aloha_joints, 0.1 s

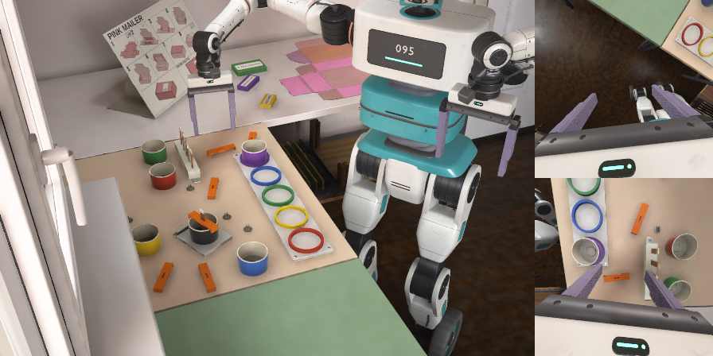R joints 73 108 -84 113 -84 74 -39, 298 -510 119, 9 10 -99, 68 -73 -1, 99. L joints -25 130 42 119 -54 81 -131, 358 257 298, 0 0 -100, 0 -100 0, 128. Torso joints 383. Base. Camera 1559 535 1079, -67 -46 -58, -55 84 -3
[-0.428, 2.261, 0.727, 2.083, -0.944, 1.421, -2.284, 1.00, 1.280, 1.878, -1.459, 1.967, -1.461, 1.283, -0.684, 0.77, 0.383, 0.000, 0.000, 0.000]

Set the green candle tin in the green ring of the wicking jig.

[-0.430, 2.262, 0.727, 2.083, -0.944, 1.420, -2.285, 1.00, 1.274, 1.788, -1.398, 1.766, -1.455, 1.371, -0.822, 0.77, 0.383, 0.000, 0.000, 0.000]
